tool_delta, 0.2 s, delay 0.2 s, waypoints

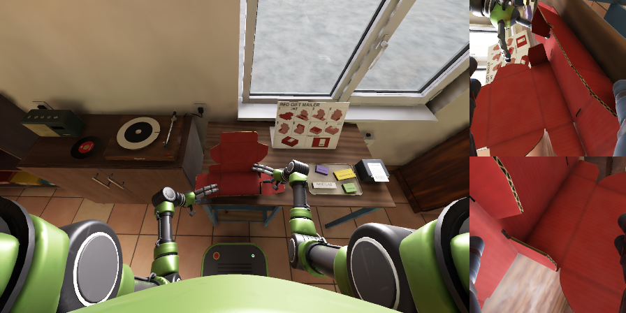R 145 867 425, -78 52 33, -48 -85 20, 126, tips 0 -73 146, 12 74 147, -12 74 147. L -114 839 300, 91 29 31, -27 96 -10, 126, tips 0 75 146, 12 -74 147, -12 -74 147. Base. Head 0 58. Camera 946, 0 85 53, 100 0 0

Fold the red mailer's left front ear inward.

R502489507495501500500t500471482i500500500m500500500 L447484538499500500500t500500500i500500500m500500500 B500500500 E497501
